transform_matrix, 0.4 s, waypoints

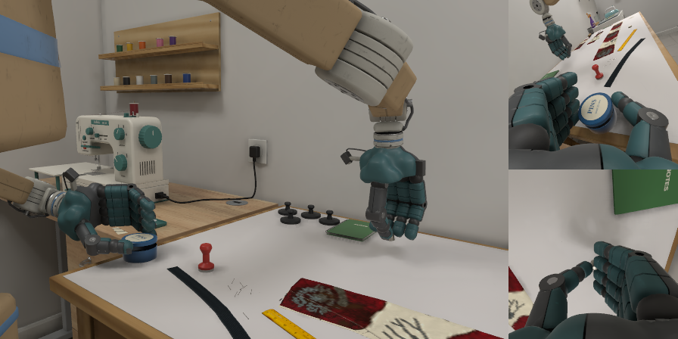R 388 -738 834, 5 -9 -99, 62 -78 10, 1, tips 0 -15 180, 43 12 183, 14 12 183, -14 12 183, -43 12 183. L 431 -184 823, -34 -91 -23, -83 40 -40, 63, tips 0 49 180, 43 -40 184, 14 -39 184, -14 -39 184, -43 -40 184. Camera -464 -364 1098, 98 -9 -16, -9 -100 1
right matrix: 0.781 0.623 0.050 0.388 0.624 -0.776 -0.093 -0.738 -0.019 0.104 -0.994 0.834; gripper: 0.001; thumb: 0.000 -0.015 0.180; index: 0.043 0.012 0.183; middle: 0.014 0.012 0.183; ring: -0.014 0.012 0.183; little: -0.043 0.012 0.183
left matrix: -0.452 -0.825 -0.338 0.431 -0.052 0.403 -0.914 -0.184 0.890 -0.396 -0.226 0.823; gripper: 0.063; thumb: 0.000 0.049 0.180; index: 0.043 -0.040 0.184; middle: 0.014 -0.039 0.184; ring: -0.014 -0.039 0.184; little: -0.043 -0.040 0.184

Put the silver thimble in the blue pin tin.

right matrix: 0.781 0.620 0.078 0.390 0.624 -0.773 -0.113 -0.733 -0.010 0.137 -0.991 0.844; gripper: 0.000; thumb: 0.000 -0.009 0.178; index: 0.043 0.009 0.183; middle: 0.014 0.008 0.182; ring: -0.014 0.008 0.182; little: -0.043 0.009 0.183
left matrix: -0.452 -0.824 -0.342 0.431 -0.051 0.407 -0.912 -0.184 0.891 -0.395 -0.226 0.829; gripper: 0.049; thumb: 0.000 0.042 0.180; index: 0.043 -0.036 0.184; middle: 0.014 -0.036 0.184; ring: -0.014 -0.036 0.184; little: -0.043 -0.037 0.183
